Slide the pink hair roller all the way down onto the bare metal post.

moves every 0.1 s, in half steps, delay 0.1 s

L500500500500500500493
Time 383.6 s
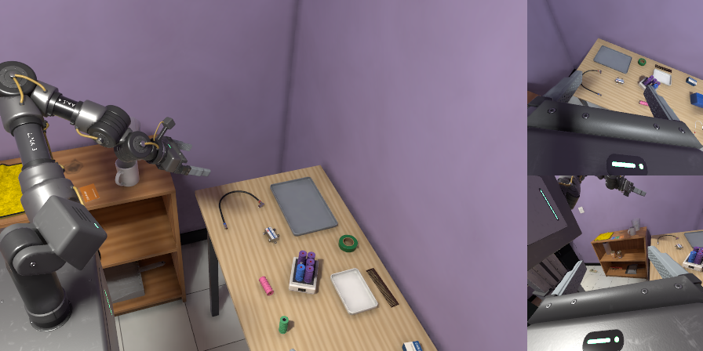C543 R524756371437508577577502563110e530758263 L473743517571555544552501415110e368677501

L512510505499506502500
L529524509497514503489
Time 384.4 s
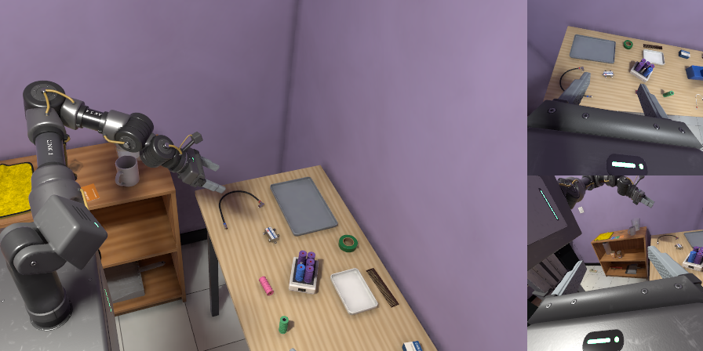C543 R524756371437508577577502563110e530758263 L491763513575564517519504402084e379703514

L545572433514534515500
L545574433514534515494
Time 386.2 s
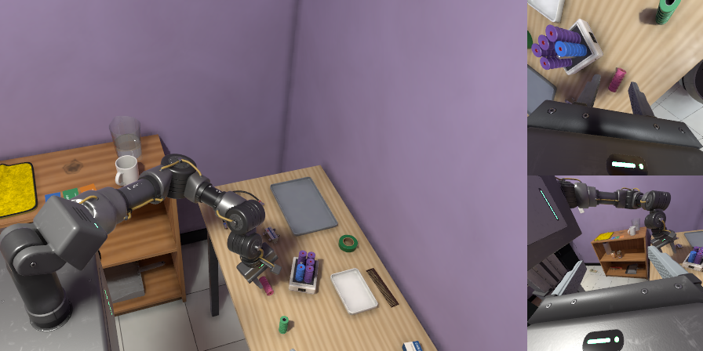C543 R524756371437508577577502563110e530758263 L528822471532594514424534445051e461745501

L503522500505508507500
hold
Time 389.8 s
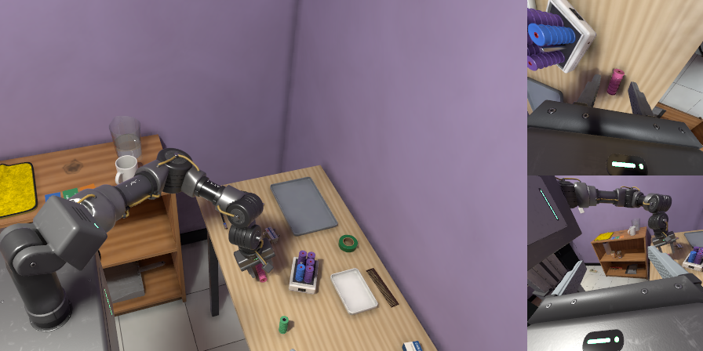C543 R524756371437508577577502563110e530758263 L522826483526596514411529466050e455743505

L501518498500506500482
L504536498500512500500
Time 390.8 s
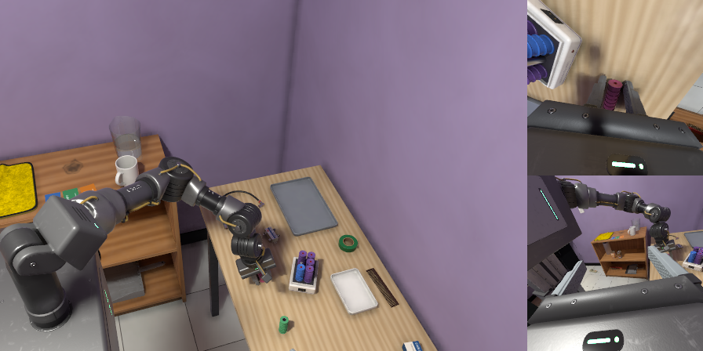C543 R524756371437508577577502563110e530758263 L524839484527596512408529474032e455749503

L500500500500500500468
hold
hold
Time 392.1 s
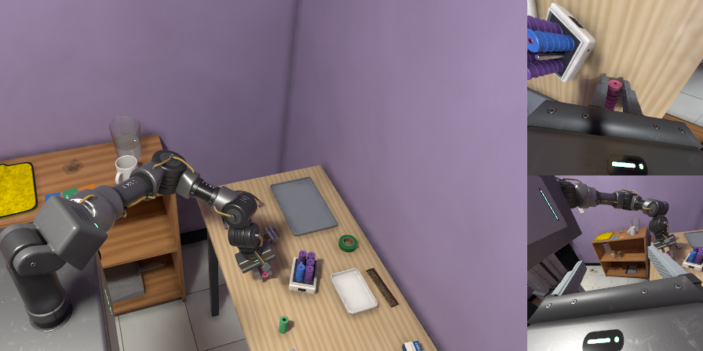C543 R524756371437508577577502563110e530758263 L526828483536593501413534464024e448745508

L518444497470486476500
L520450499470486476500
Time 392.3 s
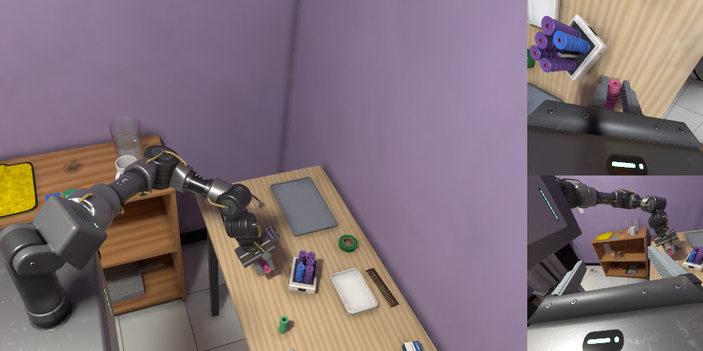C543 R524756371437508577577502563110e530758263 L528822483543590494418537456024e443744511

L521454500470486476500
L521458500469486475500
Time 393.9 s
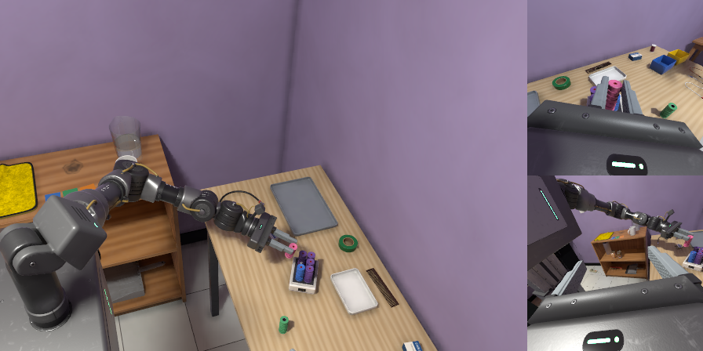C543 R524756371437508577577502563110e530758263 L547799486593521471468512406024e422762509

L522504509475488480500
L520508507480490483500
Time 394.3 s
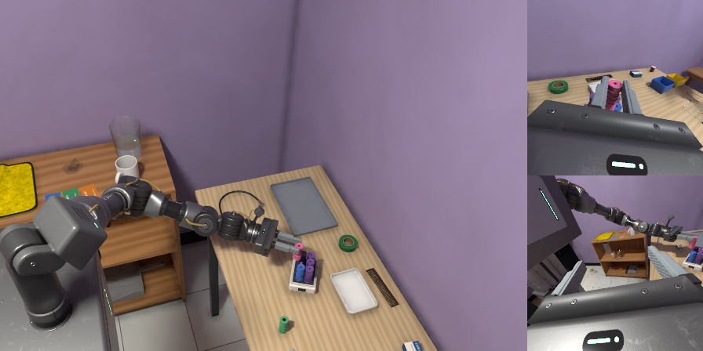C543 R524756371437508577577502563110e530758263 L551800488597505476476501403024e425771503

L502504501498498499500
hold
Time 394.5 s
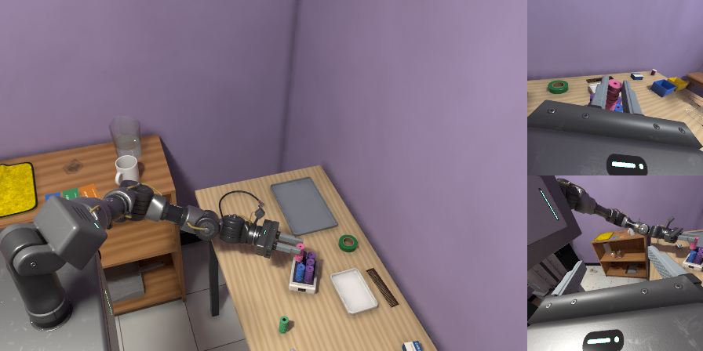C543 R524756371437508577577502563110e530758263 L551801488597504476476500403024e425772502

hold
L500500500
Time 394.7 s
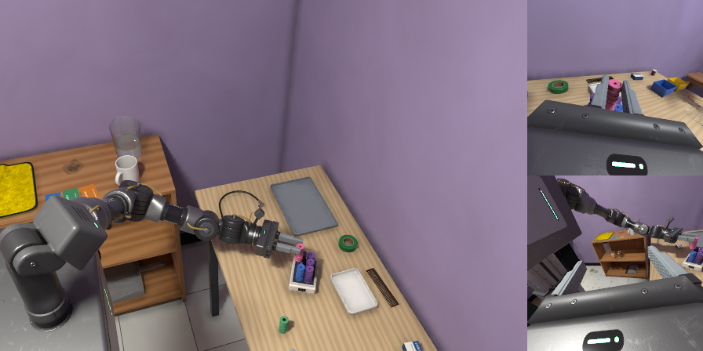C543 R524756371437508577577502563110e530758263 L551801488597504477477500403024e425772502

L502502501
L504506501
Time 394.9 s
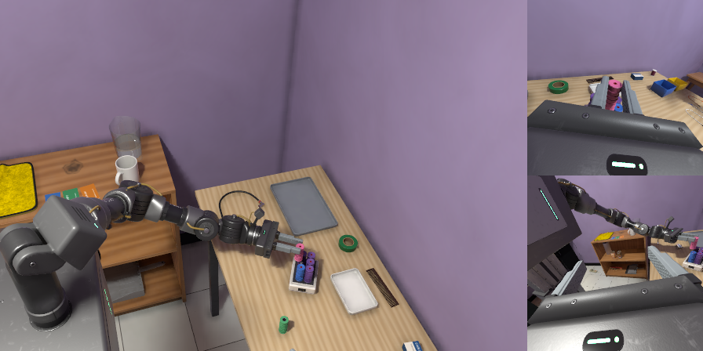C543 R524756371437508577577502563110e530758263 L551801488597504477477500403024e425772502

L506508502
L507510501
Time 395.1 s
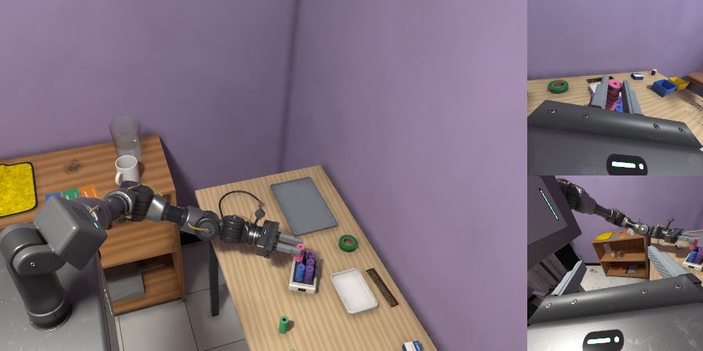C543 R524756371437508577577502563110e530758263 L552802488597504476476500403024e426772502

L506510500
L506510500
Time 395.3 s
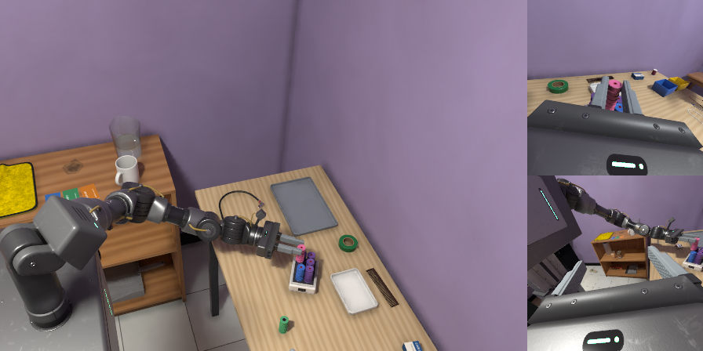C543 R524756371437508577577502563110e530758263 L553803488597504476476500403024e427773501

L506510500
L507508498
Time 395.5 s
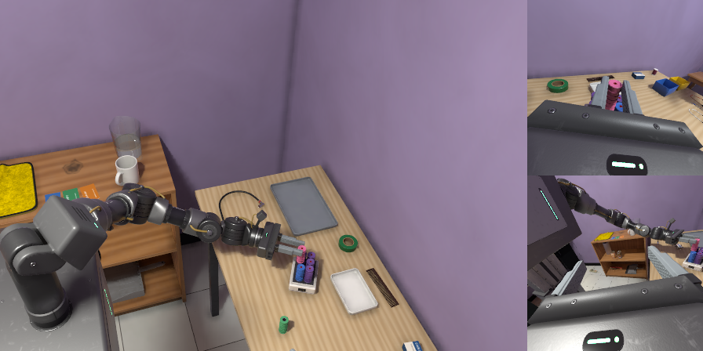C543 R524756371437508577577502563110e530758263 L553804488597504476476500403024e427773500

L506508500
L503508500
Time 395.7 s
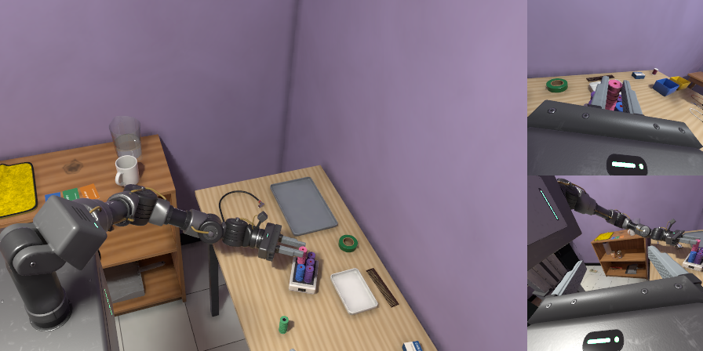C543 R524756371437508577577502563110e530758263 L554805488597504476476500403024e428774500

L500510500
L500510500
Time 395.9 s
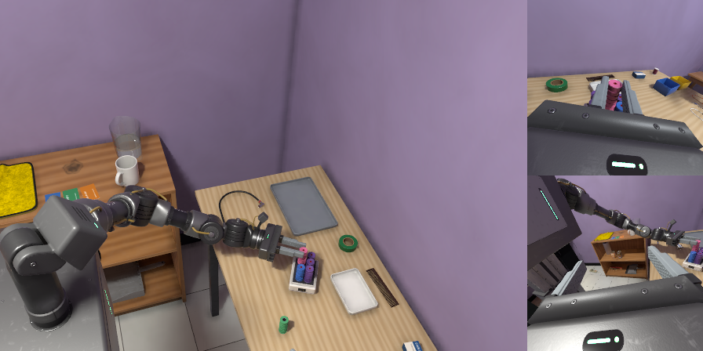C543 R524756371437508577577502563110e530758263 L554806488597504476476500403024e429774499

L500512500
L500512500
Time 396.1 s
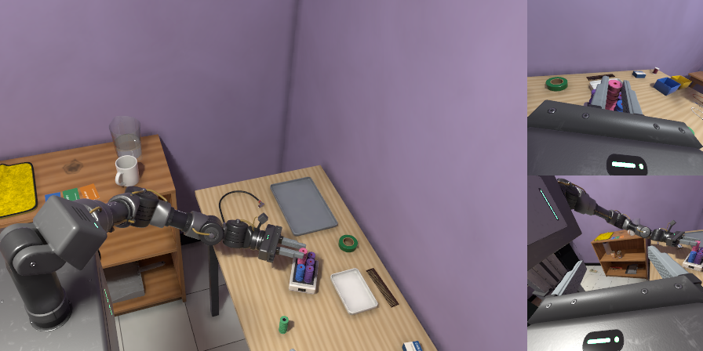C543 R524756371437508577577502563110e530758263 L554807488597504477477500403024e429775499

L498512499
L498512499
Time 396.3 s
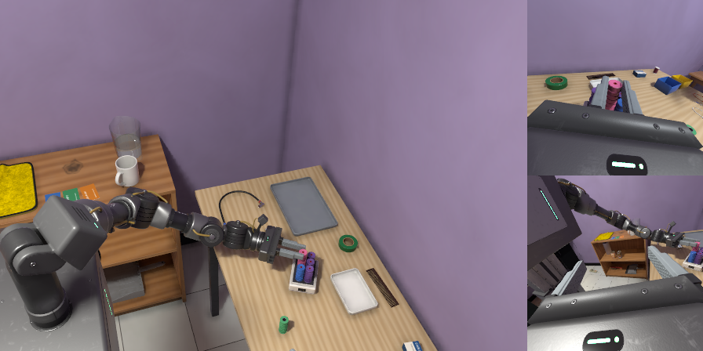C543 R524756371437508577577502563110e530758263 L554808488597504476476500403024e429775498

L498512499
L500512500
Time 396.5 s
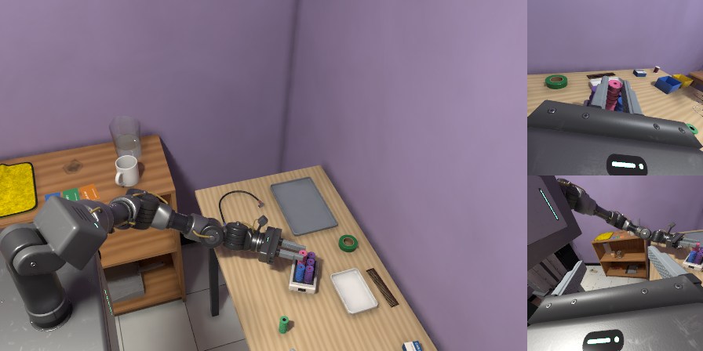C543 R524756371437508577577502563110e530758263 L554809488597504477477500403024e430776498

L500512500
L500512500
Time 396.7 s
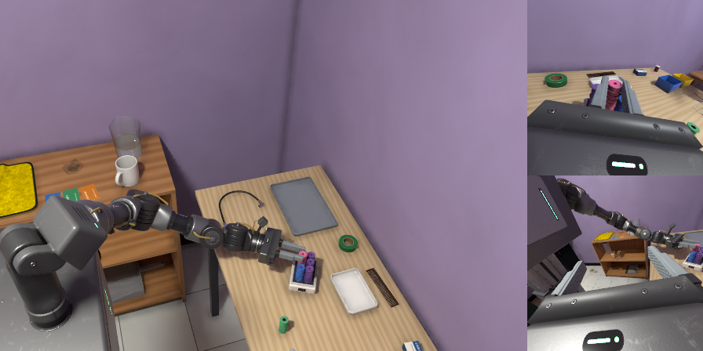C543 R524756371437508577577502563110e530758263 L554811488597504476476500403024e430777497

L500512500
L498510499
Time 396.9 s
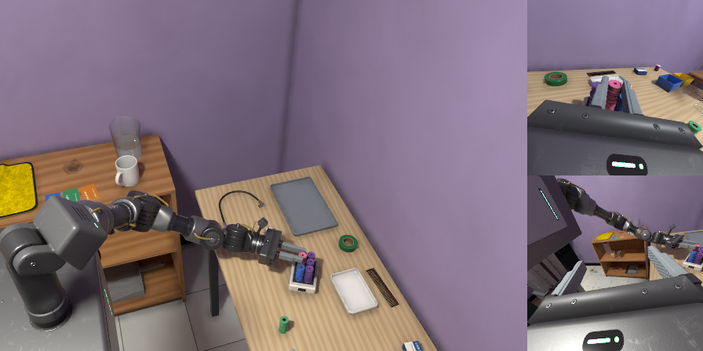C543 R524756371437508577577502563110e530758263 L554812488597504476476500403024e430777497

L498510499
L500512500
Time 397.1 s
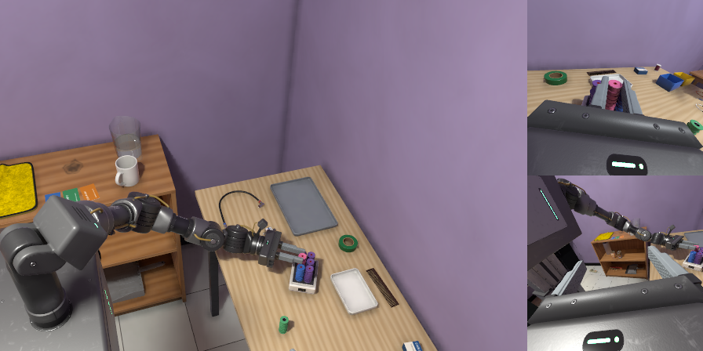C543 R524756371437508577577502563110e530758263 L554813488597504477477501403024e431778496

L500510500
hold
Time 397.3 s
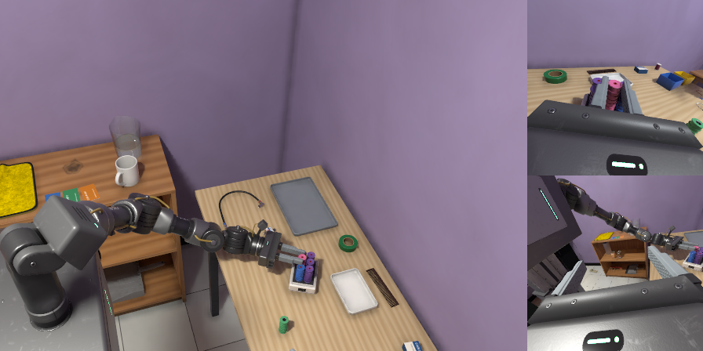C543 R524756371437508577577502563110e530758263 L554814488597504477476500403024e431778495

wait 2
L498500499500500500510
hold
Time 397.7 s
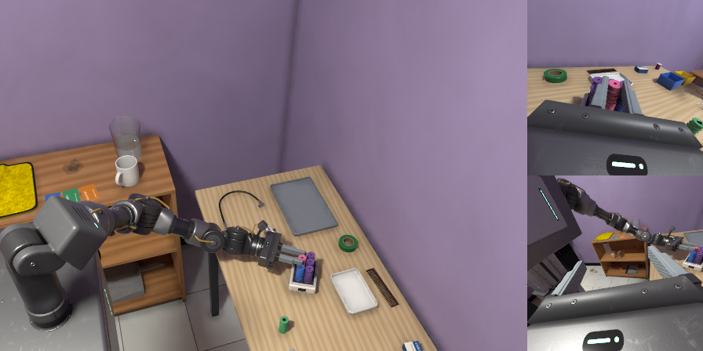C543 R524756371437508577577502563110e530758263 L554814488597504477476500403024e431778495

hold
hold
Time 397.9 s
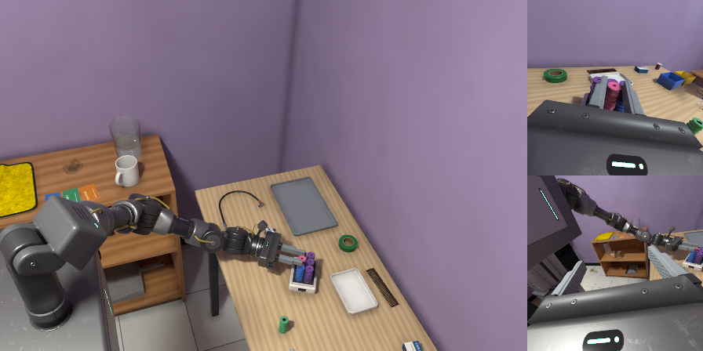C543 R524756371437508577577502563110e530758263 L554814488597504477477500403034e431778495

L499492502498500499506
L499478502
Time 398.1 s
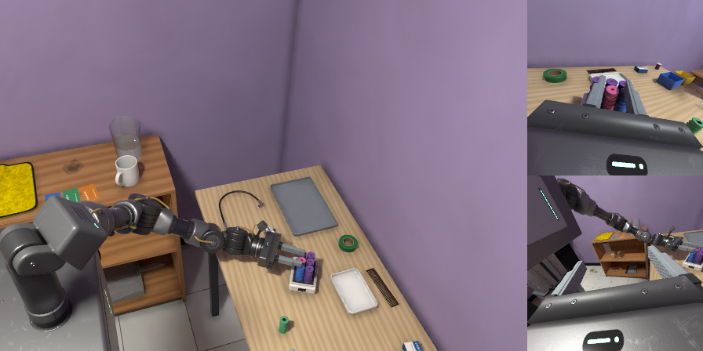C543 R524756371437508577577502563110e530758263 L554814488597504477476500403040e431778495

L492464503502500504512
L479454506504500514500
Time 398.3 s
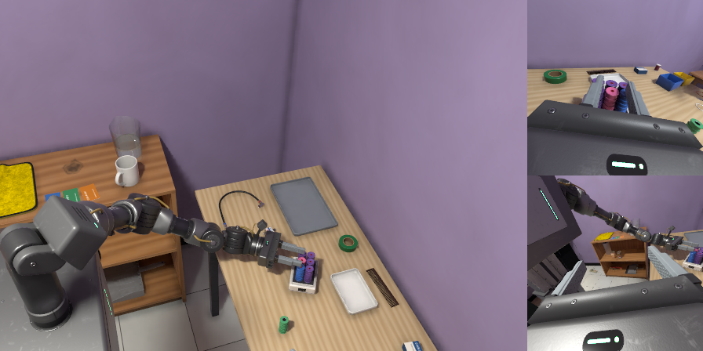C543 R524756371437508577577502563110e530758263 L554812488597504477477500403047e429776498

L469454508504500522512
L464460508507500528500
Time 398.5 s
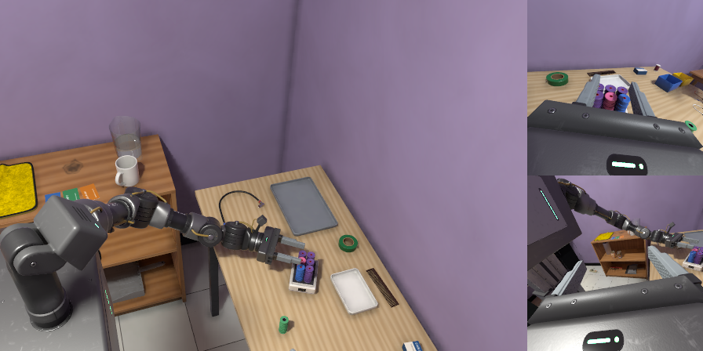C543 R524756371437508577577502563110e530758263 L552808489597508477477500403052e427774500

L458468508508502531506
L453474512506502529500
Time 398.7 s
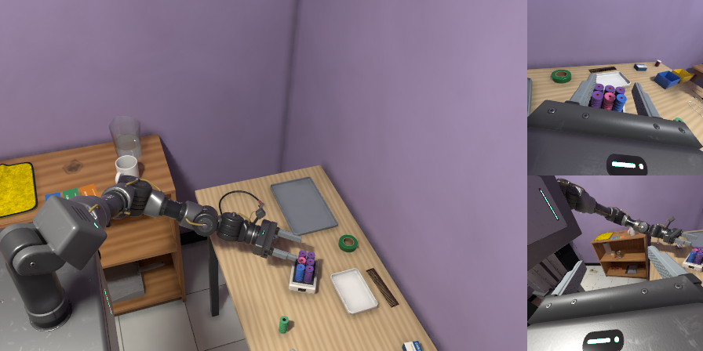C543 R524756371437508577577502563110e530758263 L547803490595521478477500403070e421763508

L450478512506502527500
L454482510504500520500
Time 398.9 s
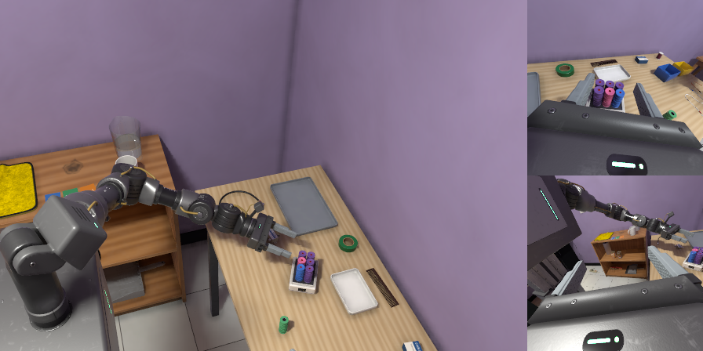C543 R524756371437508577577502563110e530758263 L542801491593531478477500403070e417757512

L465484509504500511500
hold
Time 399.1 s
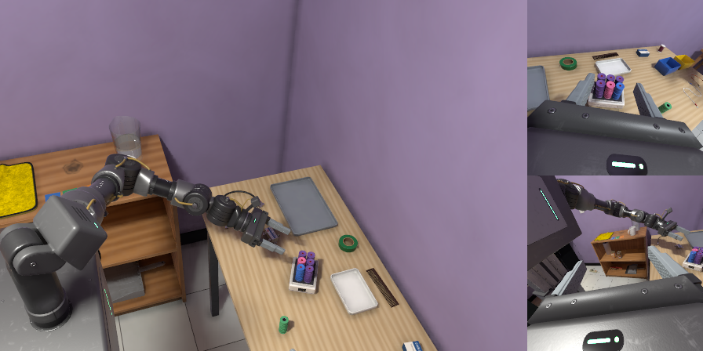C543 R524756371437508577577502563110e530758263 L538799492590537478477500403070e414753513

L496498502
hold
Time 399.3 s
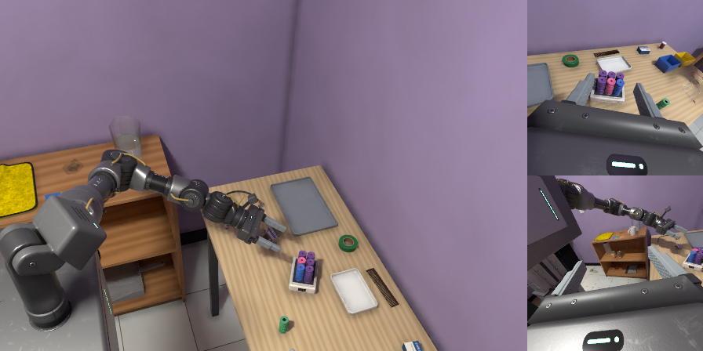C543 R524756371437508577577502563110e530758263 L536798493590538479477500403070e414753514

hold
hold
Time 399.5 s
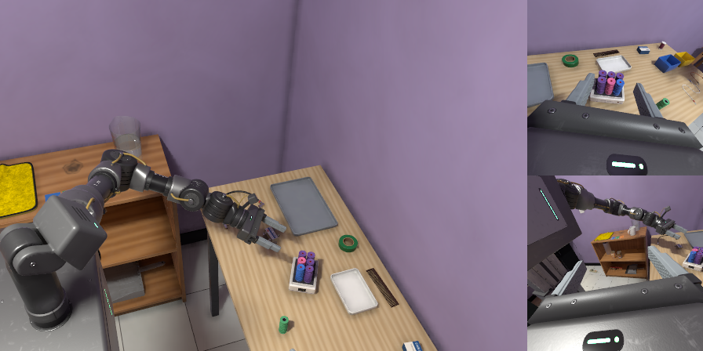C543 R524756371437508577577502563110e530758263 L537798493590538478477500403070e414753514

hold
hold
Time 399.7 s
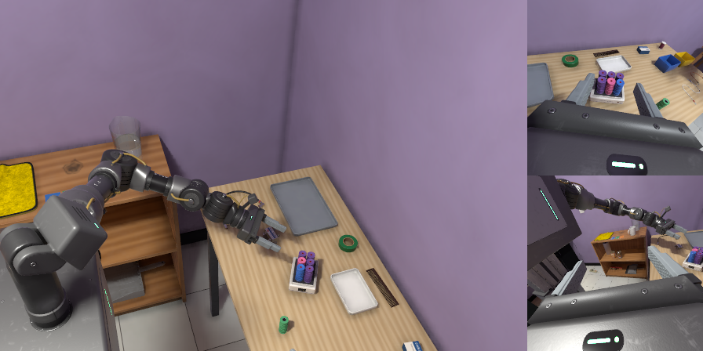C543 R524756371437508577577502563110e530758263 L536798493590538478477500403070e414753514

hold
hold
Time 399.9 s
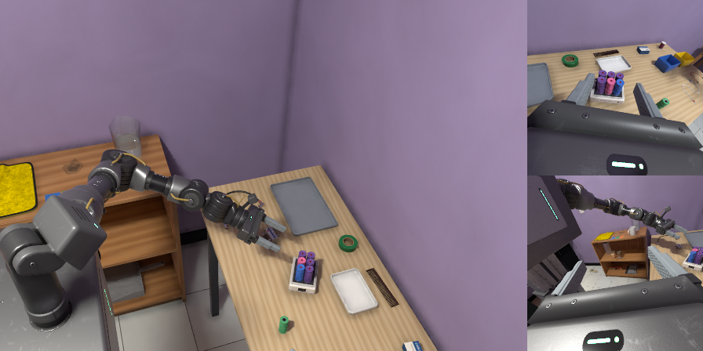C543 R524756371437508577577502563110e530758263 L536798493590538478477500403070e414753514

hold
hold
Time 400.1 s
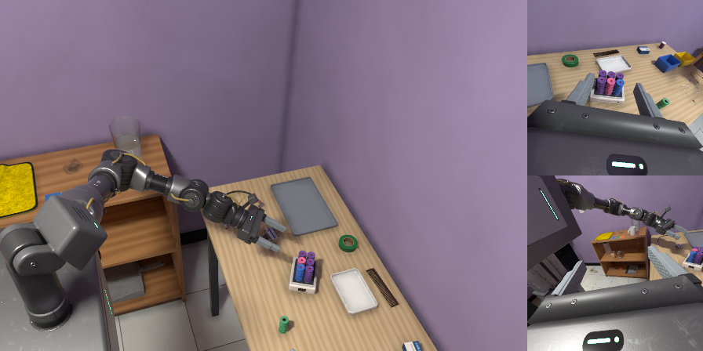C543 R524756371437508577577502563110e530758263 L536798493590538478477500403070e414753514

hold
hold
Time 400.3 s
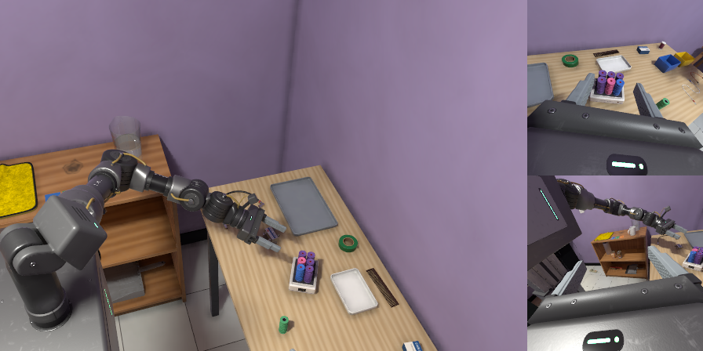C543 R524756371437508577577502563110e530758263 L536798493590538478476500403070e414753514

hold
hold
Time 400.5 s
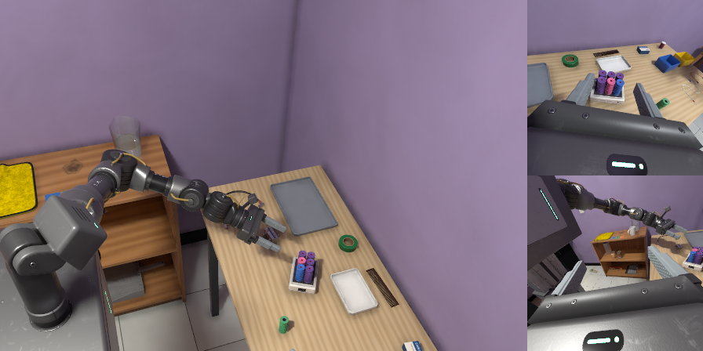C543 R524756371437508577577502563110e530758263 L536798493590538478476500403070e414753514

done
